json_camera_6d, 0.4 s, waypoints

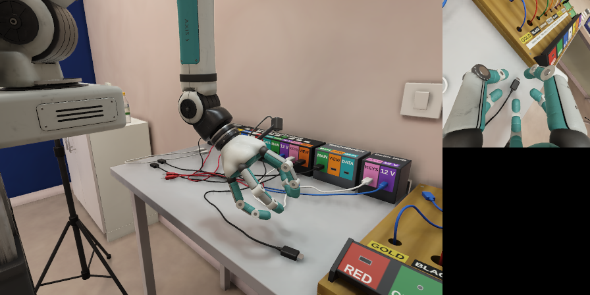R 112 103 519, 63 76 -18, -69 44 -58, 55, tips 0 -35 146, 35 -12 147, 21 29 147, -21 29 147, -34 -11 146. Base. Camera 350, -3 -96 -29
{"arm": {"position": [0.112, 0.103, 0.519], "rotation": [0.364, -0.487, -0.794, -0.687, 0.436, -0.582], "gripper": 0.055, "thumb": [0.000, -0.035, 0.146], "index": [0.035, -0.012, 0.147], "middle": [0.021, 0.029, 0.147], "ring": [-0.021, 0.029, 0.147], "little": [-0.034, -0.011, 0.146]}, "base": [0.000, 0.000, 0.000]}

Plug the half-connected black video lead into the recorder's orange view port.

{"arm": {"position": [0.130, 0.144, 0.491], "rotation": [0.328, -0.488, -0.809, -0.721, 0.423, -0.548], "gripper": 0.055, "thumb": [0.000, -0.035, 0.146], "index": [0.035, -0.012, 0.147], "middle": [0.021, 0.028, 0.147], "ring": [-0.021, 0.029, 0.147], "little": [-0.034, -0.011, 0.146]}, "base": [0.000, 0.000, 0.000]}
